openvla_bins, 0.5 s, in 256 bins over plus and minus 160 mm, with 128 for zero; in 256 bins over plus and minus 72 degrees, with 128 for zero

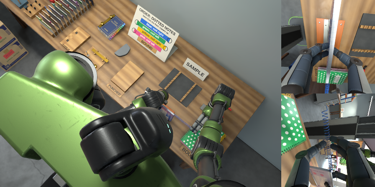R 271 182 1175, -63 78 2, -22 -16 -96, 8, tips 0 -13 145, 12 12 147, -12 12 146. L 99 64 1255, 2 35 94, 68 -69 25, 2, tips 0 15 144, 12 -5 145, -12 -4 145. Base. Camera 1336, -1 -35 -94

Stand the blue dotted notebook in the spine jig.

128 128 128 128 128 128 0 128 128 128 128 128 128 128 128 128 128 128 128 128 128 128 15 128 147 137 128 115 133 128 114 134 128 128 128
